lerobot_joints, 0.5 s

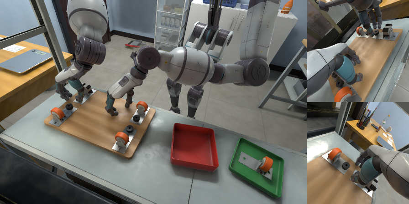R joints 104 24 -113 75 54 -80 125, 839 -174 760, 0 1 -100, 50 -86 -1, 39, tips 29 29 153, 33 89 154, 9 89 155. L joints 54 22 -47 98 16 -72 37, 731 16 747, 1 -1 -100, -98 20 -1, 39, tips 21 -30 152, 33 -88 154, 9 -92 154. Torso joints 475. Base. Camera 1033 413 1253, -58 -43 -69, -65 76 7
{"right_j1.pos": 104.0, "right_j2.pos": 24.2, "right_j3.pos": -113.2, "right_j4.pos": 75.4, "right_j5.pos": 54.0, "right_j6.pos": -79.9, "right_j7.pos": 125.0, "right_grip.pos": 33, "right_thumb_x.pos": 29.0, "right_thumb_y.pos": 29.4, "right_thumb_z.pos": 153.5, "right_index_x.pos": 33.5, "right_index_y.pos": 88.8, "right_index_z.pos": 154.4, "right_middle_x.pos": 8.6, "right_middle_y.pos": 89.2, "right_middle_z.pos": 154.8, "left_j1.pos": 53.5, "left_j2.pos": 22.3, "left_j3.pos": -46.6, "left_j4.pos": 97.9, "left_j5.pos": 15.7, "left_j6.pos": -71.5, "left_j7.pos": 37.0, "left_grip.pos": 33, "left_thumb_x.pos": 21.4, "left_thumb_y.pos": -30.3, "left_thumb_z.pos": 151.7, "left_index_x.pos": 33.0, "left_index_y.pos": -88.3, "left_index_z.pos": 154.1, "left_middle_x.pos": 8.9, "left_middle_y.pos": -92.1, "left_middle_z.pos": 153.8, "t1.pos": 475.0, "forward.pos": 0.0, "left.pos": 0.0, "turn_left.pos": 0.0}

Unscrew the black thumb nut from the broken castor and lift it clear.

{"right_j1.pos": 104.1, "right_j2.pos": 24.9, "right_j3.pos": -113.2, "right_j4.pos": 76.7, "right_j5.pos": 53.8, "right_j6.pos": -80.2, "right_j7.pos": 125.3, "right_grip.pos": 36, "right_thumb_x.pos": 21.4, "right_thumb_y.pos": 26.1, "right_thumb_z.pos": 153.6, "right_index_x.pos": 33.4, "right_index_y.pos": 88.9, "right_index_z.pos": 154.4, "right_middle_x.pos": 8.6, "right_middle_y.pos": 89.2, "right_middle_z.pos": 154.9, "left_j1.pos": 53.2, "left_j2.pos": 22.2, "left_j3.pos": -46.9, "left_j4.pos": 97.1, "left_j5.pos": 14.9, "left_j6.pos": -70.9, "left_j7.pos": 37.1, "left_grip.pos": 39, "left_thumb_x.pos": 21.4, "left_thumb_y.pos": -24.8, "left_thumb_z.pos": 152.9, "left_index_x.pos": 33.2, "left_index_y.pos": -91.9, "left_index_z.pos": 154.8, "left_middle_x.pos": 8.8, "left_middle_y.pos": -92.1, "left_middle_z.pos": 153.9, "t1.pos": 474.7, "forward.pos": 0.0, "left.pos": -0.1, "turn_left.pos": 0.0}
